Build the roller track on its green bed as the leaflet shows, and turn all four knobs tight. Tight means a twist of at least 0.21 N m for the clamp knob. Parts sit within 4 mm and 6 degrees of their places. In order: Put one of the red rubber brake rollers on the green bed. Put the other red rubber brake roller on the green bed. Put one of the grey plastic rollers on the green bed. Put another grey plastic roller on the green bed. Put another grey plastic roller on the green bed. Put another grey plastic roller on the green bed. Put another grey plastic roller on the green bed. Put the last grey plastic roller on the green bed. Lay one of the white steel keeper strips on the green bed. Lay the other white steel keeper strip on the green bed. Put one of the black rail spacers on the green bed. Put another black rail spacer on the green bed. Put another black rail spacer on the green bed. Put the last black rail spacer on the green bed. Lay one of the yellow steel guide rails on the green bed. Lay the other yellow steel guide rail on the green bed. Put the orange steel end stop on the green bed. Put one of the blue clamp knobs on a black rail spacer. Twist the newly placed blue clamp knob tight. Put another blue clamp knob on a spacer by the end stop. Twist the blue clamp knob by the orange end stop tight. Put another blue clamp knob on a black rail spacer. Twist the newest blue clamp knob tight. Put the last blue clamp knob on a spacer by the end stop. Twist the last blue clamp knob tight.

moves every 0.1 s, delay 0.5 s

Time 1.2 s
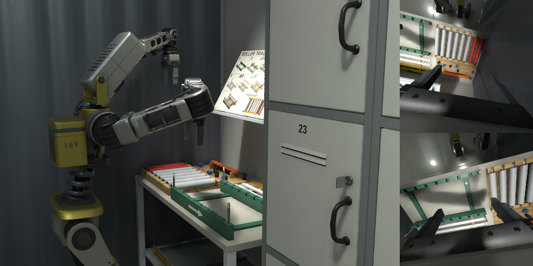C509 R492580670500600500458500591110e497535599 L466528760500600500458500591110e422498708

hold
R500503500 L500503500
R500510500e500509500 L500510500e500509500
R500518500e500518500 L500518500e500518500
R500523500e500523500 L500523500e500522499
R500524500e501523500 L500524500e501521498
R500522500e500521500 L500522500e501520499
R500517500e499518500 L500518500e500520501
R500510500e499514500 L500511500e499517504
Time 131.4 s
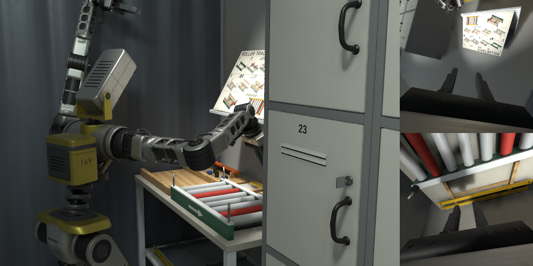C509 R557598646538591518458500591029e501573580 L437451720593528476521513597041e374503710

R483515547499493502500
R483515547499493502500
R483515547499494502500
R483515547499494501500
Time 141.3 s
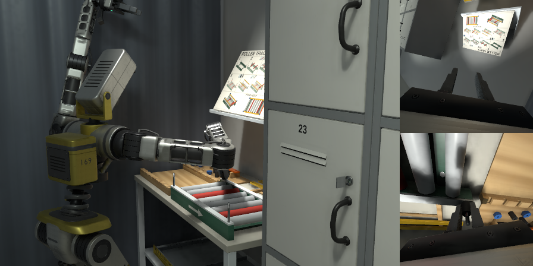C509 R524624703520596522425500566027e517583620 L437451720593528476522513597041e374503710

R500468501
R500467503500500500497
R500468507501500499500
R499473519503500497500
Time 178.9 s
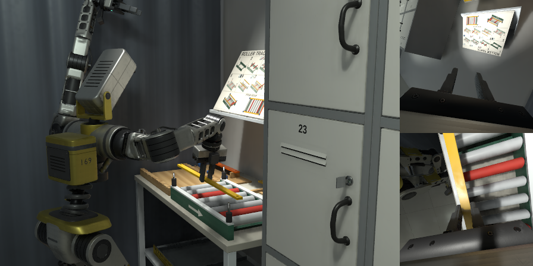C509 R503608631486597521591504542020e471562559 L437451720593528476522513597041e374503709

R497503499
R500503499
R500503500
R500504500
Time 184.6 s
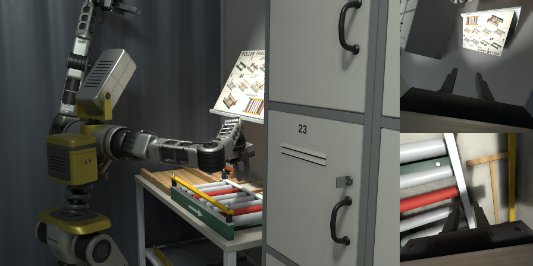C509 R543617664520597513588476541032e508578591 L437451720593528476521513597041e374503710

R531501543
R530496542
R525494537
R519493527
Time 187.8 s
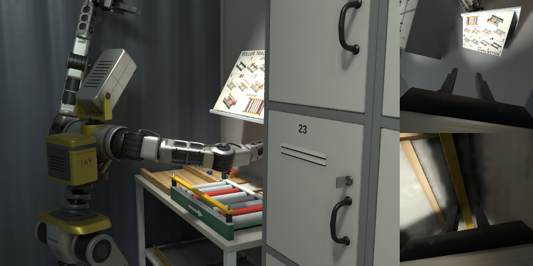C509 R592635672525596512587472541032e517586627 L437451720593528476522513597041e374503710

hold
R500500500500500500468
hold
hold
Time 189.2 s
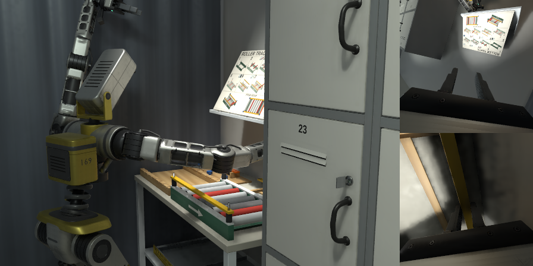C509 R590634672525596512587472541021e517587625 L437451720593528476522513597041e374503710

R461480481
R467471484
R477463490500500502500
R486460495
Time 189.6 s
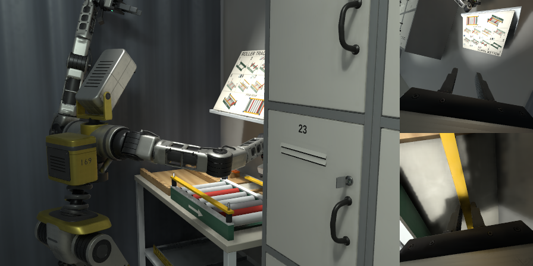C509 R571629662526596512586472541021e512583599 L437451720593528476522513597041e374503710

R494466499
R498476500
hold
hold
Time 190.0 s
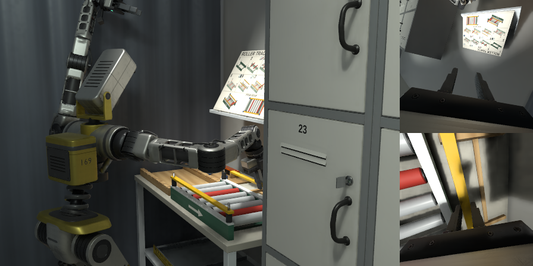C509 R557617655525596511587472541021e507577588 L437451720593528476522513597041e374503710

R501501501
R501502501
R500502500
R499501499
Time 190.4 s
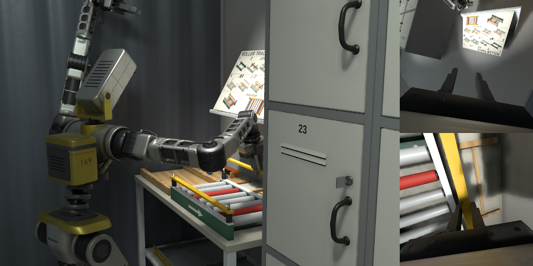C509 R555607655524596511587473541021e507576589 L437451720593528476522513597041e374503710

hold
R500500500
hold
hold
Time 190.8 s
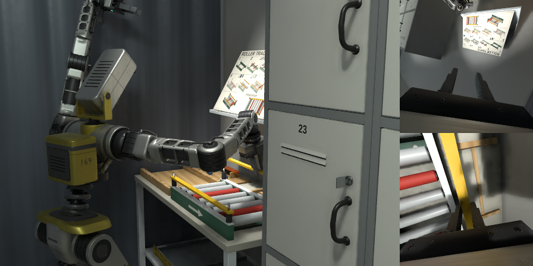C509 R555608655524596512587473541021e508576589 L437451720593528476522513597041e374503710

R492501497
R485502494
R484501492
R487502493499500501500
R492503497
R497503499
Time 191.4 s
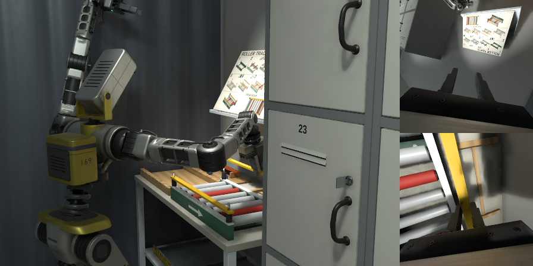C509 R555608655524596512587473541021e507576588 L437451720593528476522513597041e374503710

R500503500
R500503500
R500504500
R500505500
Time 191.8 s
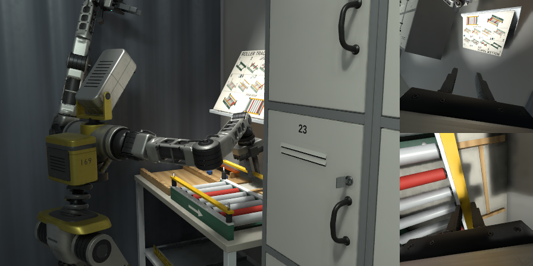C509 R549610652524597511587474542021e504574584 L437451720593528476522513597041e374503710

R500506500
R500505499
R499504498
R499504497
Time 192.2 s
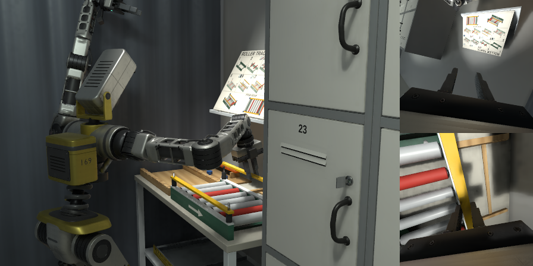C509 R548611652523597511587474542021e504573583 L437451720593528476522513597041e374503710

hold
R500501499
hold
R500500499
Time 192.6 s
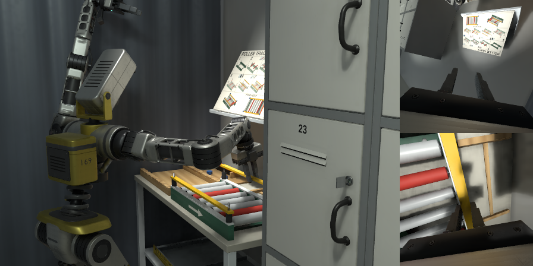C509 R548614652523597511587474542021e503573582 L437451720593528476522513597041e374503710

hold
hold
R500499501
R500499502
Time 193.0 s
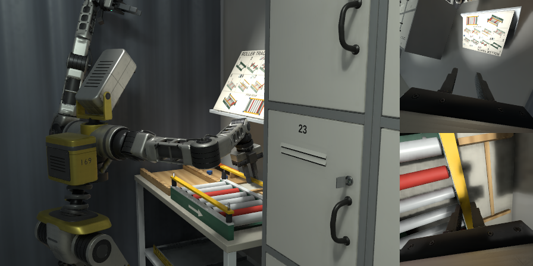C509 R548615651523597511587474542021e503573582 L437451720593528476522513597041e374503710

R500500501
R500501500
R500501500
R500501501
R500501502
R500501501
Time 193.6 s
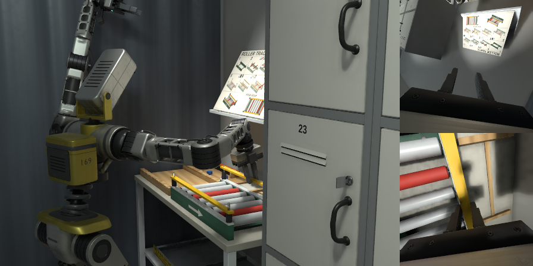C509 R548615652523597511587474542021e503573582 L437451720593528476522513597041e374503710

R500502500
R499503498
R499503498
R500503499
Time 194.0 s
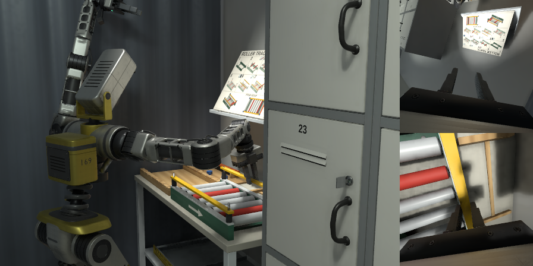C509 R548616652523597511587474542021e503573582 L437451720593528476522513597041e374503710

R500502501
R500501502
R500501502
R500501501
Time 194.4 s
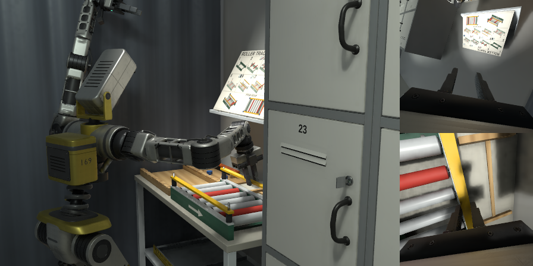C509 R548617652524597511587474542021e503573582 L437451720593528476522513597041e374503710

R500502500
R500503499
hold
hold
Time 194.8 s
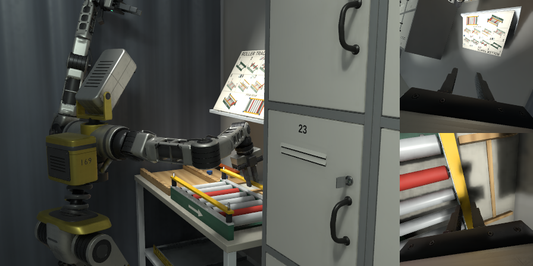C509 R548618652524597511587474542021e503573582 L437451720593528476522513597041e374503710

hold
R500501499500500500511
hold
hold
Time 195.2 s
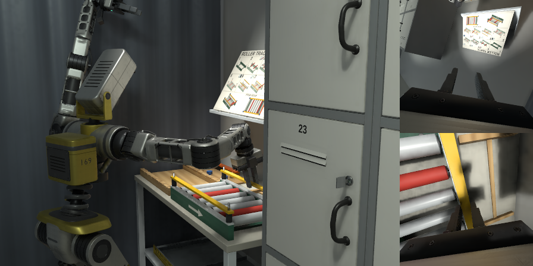C509 R548619652523597511587474541021e503573582 L437451720593528476522513597041e374503710

hold
R500493501500500500504
R499482501
R495474498
R487471493
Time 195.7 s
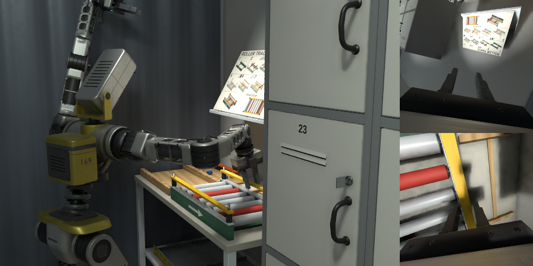C509 R548619652523597511587474541032e502573582 L437451720593528476522513597041e374503710

R481475490
R480484490
R484493493
hold
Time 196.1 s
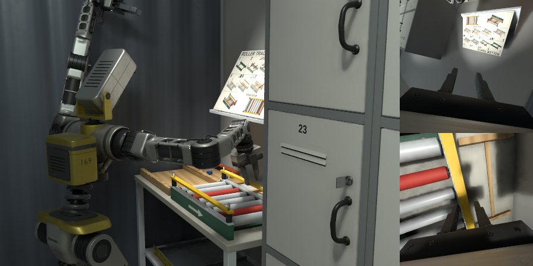C509 R547613652523597511587474541036e503573582 L437451720593528476522513597041e374503710

R499500499
hold
hold
B500500503
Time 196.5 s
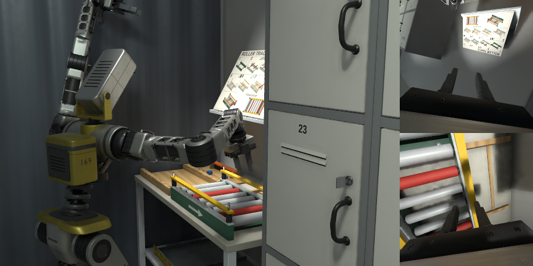C509 R539605648524596511587474541036e498569577 L437451720593528476522513597041e374503710

B500500511
B500500523
R500500501 B500500536
L499500501 B500500547
R500500501 B500500557
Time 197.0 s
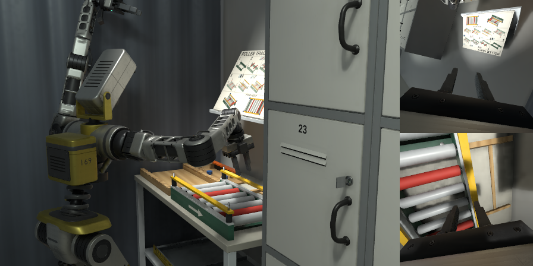C509 R539605647523597511587474541036e498569577 L437451720593528476522513597041e374503710

R499500501 B500500564
R499500501 B500500570
R500500501 B500500574
B500500576
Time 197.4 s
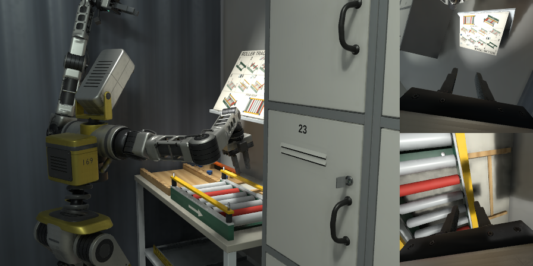C509 R539605660522597513583474549036e506569589 L431451723594528484513513598041e368503707

B500500575
B500500573
B500500568
B500500561
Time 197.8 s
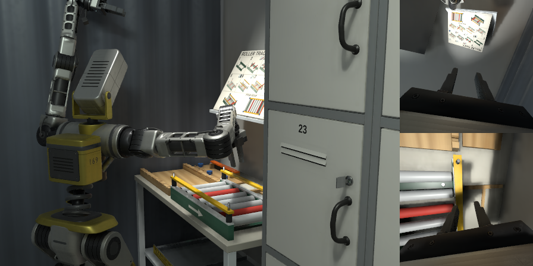C509 R536605685520597517574474562036e514569607 L419451729596528500496513599041e360503703

B500500553
B500500544
R500500499 B500500532
R501500499 B500500520
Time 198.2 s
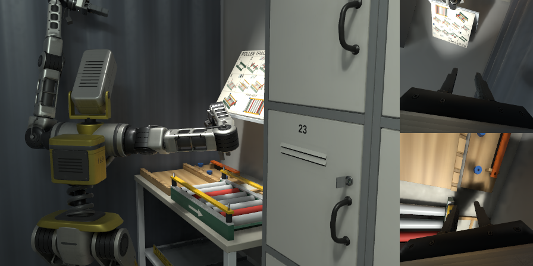C509 R523605721515597521555474579036e523570643 L398451733593528525471513595041e347503692

R501500499
R501500499 L501500500
hold
hold
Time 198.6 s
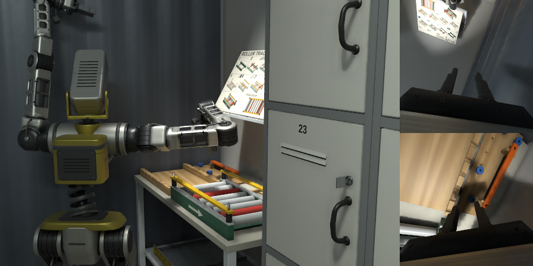C509 R511605740511597523543474587036e523569661 L386451733588528538457513589041e343503685

L500500500
hold
hold
R494504509499503500500
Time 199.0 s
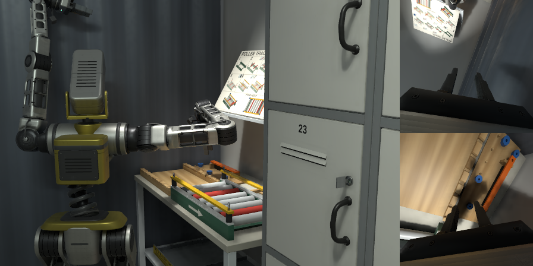C509 R509605742511597524541474588036e523569662 L385451733587528540455513588041e342503685

R488508519498507501500
R484513529496511502500
R482516536495513502500
R482519540495515502500
R486521541495516502500
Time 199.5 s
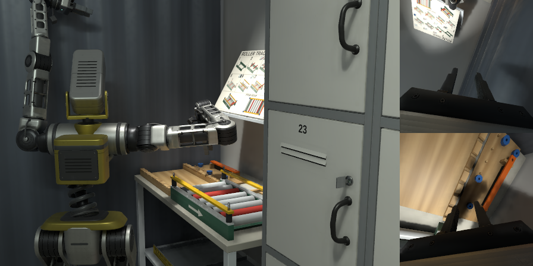C509 R509605742511597523541474587036e523569662 L385451733587528540455513588041e342503685

R498522540496516503500
R512521537497515504500
R527518530497515504500
R537513524497516505500
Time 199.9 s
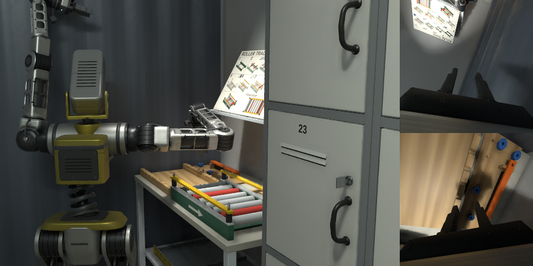C509 R501612759511598514559482579036e520582687 L385451733587528540455513588041e342503685

R543509518498516505500
R544505513498514504500
R536503509499511503500
R525502506500507503500
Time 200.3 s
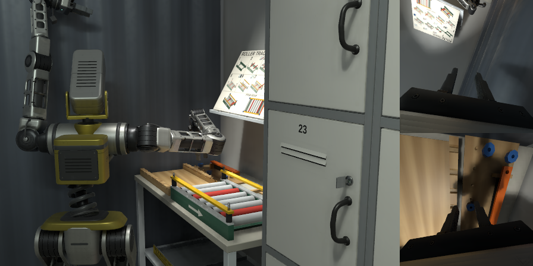C509 R505621774508600505577491563036e512587703 L385451733587528540455513588041e342503685

R514502503500504501500
R506503501
R502503500
R501502499
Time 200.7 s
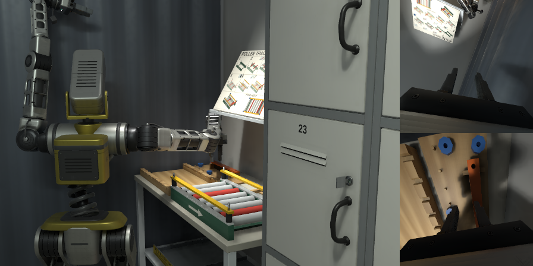C509 R522625780501600500589499546036e507585712 L385451733587528540455513588041e342503685

R500501500
hold
R500500500
hold
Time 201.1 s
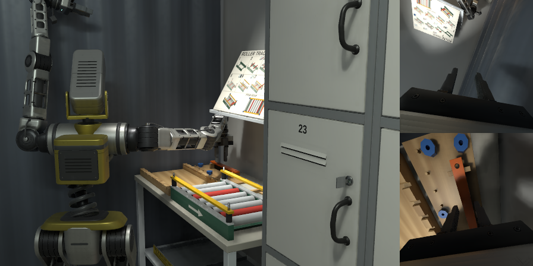C509 R526626781500600499591500542036e505584713 L385451733587528540455513588041e342503685

R500501500
R501507500
R501513500501499500500
R501514500
R501512500 L500500500
R500507500
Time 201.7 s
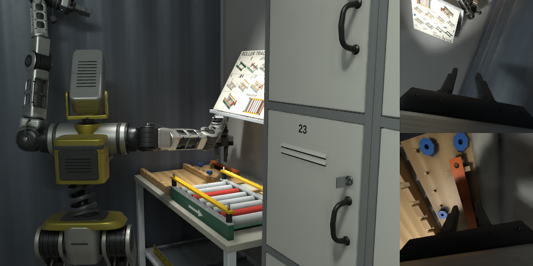C509 R525626781500600500591500542036e505584713 L385451733587528540455513588041e342503685

hold
hold
hold
R500499500500500500464
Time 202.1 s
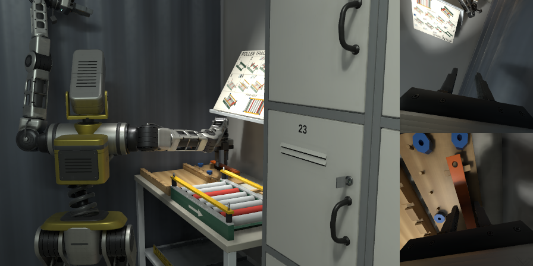C509 R526632781500600501590500543036e506587712 L385451733587528540455513588041e342503685

hold
R500500500
hold
R500495500
R500484500
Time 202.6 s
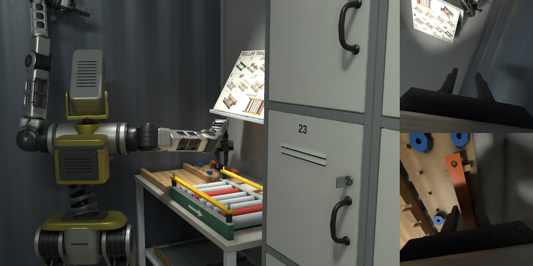C509 R526632781500600500590500543036e506587712 L385451733587528540455513588041e342503685

R499478499
R495479498
R485486494499502500500
R472492489499504500500
R462497483500505500500
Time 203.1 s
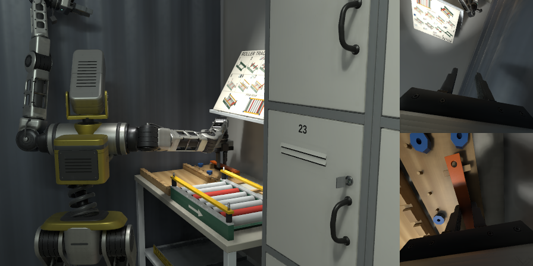C509 R526631781500600500590500543024e506586712 L385451733587528540455513588041e342503685

R456499478500505501500
R453500475499506501500
R452500474499507501500
R452500473500508501500
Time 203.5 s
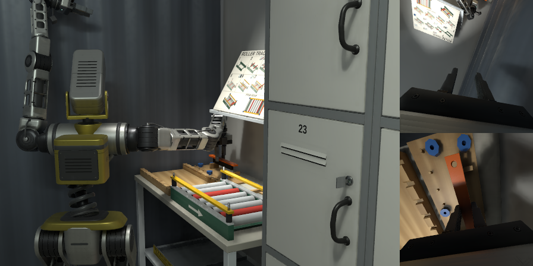C509 R521623779500600500591500541024e508585709 L385451733587528540455513588041e342503685

R454499472500508500500e507496488
R456498469499509500500e507493489
R458497466499510501500
R465494461499512501500
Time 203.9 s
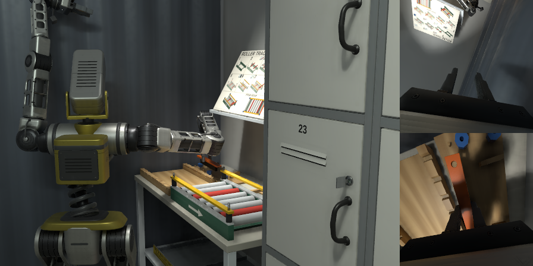C509 R502623770500600500594500533024e513589701 L385451733587528540455513588041e342503685

R474490456499514501500
R488485453499515501500
R503481453500516500500
R516479455500515500500
